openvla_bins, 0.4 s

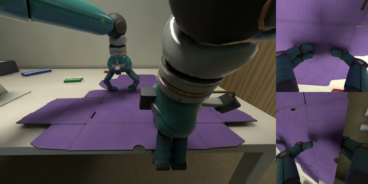R 42 86 244, -5 65 76, 2 76 -65, 43, tips 0 -30 130, 12 29 131, -12 30 131. L -63 -6 488, 4 85 52, -100 3 1, 42, tips 0 30 130, 12 -29 130, -12 -29 131. Base. Head 0 24. Camera 197, 0 -91 -41

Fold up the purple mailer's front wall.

127 69 123 109 128 128 85 128 128 128 128 128 128 128 128 128 128 128 128 128 128 128 86 128 128 128 128 128 128 128 128 128 128 128 128 128 128
